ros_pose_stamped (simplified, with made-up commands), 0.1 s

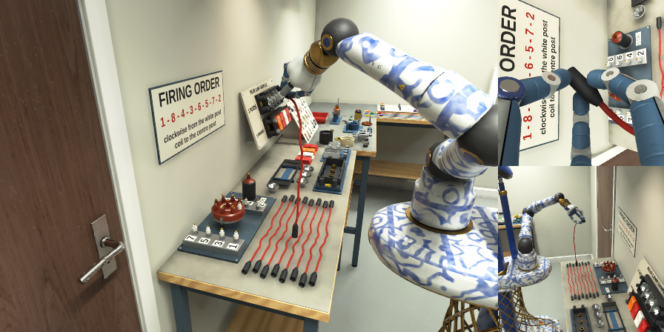R 484 13 479, 58 -61 -54, -36 40 -84, 18, tips 0 -20 146, 14 8 147, -14 8 147. Base. Camera 271 894 623, 32 -87 -37, -94 -34 -3
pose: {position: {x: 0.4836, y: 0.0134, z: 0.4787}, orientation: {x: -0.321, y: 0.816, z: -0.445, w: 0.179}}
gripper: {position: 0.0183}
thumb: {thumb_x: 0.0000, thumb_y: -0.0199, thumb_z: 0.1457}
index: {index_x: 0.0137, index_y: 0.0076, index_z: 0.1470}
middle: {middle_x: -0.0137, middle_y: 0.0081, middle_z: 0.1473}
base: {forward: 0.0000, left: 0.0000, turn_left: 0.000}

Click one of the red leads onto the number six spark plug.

pose: {position: {x: 0.4698, y: 0.0191, z: 0.4515}, orientation: {x: -0.319, y: 0.820, z: -0.442, w: 0.176}}
gripper: {position: 0.0038}
thumb: {thumb_x: 0.0000, thumb_y: -0.0196, thumb_z: 0.1457}
index: {index_x: 0.0026, index_y: 0.0052, index_z: 0.1421}
middle: {middle_x: -0.0015, middle_y: 0.0065, middle_z: 0.1424}
